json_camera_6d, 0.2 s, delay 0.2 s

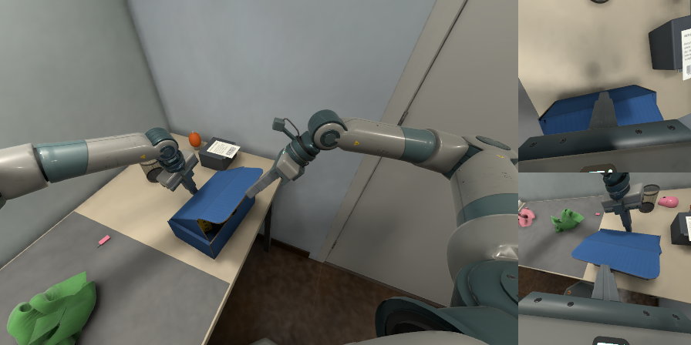R -22 56 585, -65 58 49, 26 -44 86, 0. L -239 70 769, 9 56 82, 48 -75 46, 0. Base. Camera 694, 0 -71 -71
{"right": {"position": [-0.022, 0.056, 0.585], "rotation": [-0.710, -0.691, -0.136, 0.259, -0.435, 0.862], "gripper": 0.000}, "left": {"position": [-0.239, 0.070, 0.769], "rotation": [-0.873, -0.355, 0.333, 0.479, -0.747, 0.460], "gripper": 0.000}, "base": [0.000, 0.000, 0.000]}

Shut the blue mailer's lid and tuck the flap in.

{"right": {"position": [-0.023, 0.082, 0.613], "rotation": [-0.622, -0.740, -0.257, 0.218, -0.478, 0.851], "gripper": 0.000}, "left": {"position": [-0.236, 0.070, 0.768], "rotation": [-0.872, -0.352, 0.341, 0.481, -0.747, 0.460], "gripper": 0.000}, "base": [0.000, 0.000, 0.000]}
